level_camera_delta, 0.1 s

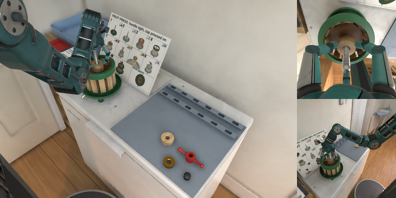R -237 606 857, 0 100 0, 41 0 -91, 53, tips 0 -35 152, 30 17 152, -30 17 152. Base. Camera 789, 1 71 71, 100 -1 0

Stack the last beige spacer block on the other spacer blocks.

R500469500500500500511t500495500i505503500m495503500 B500500500
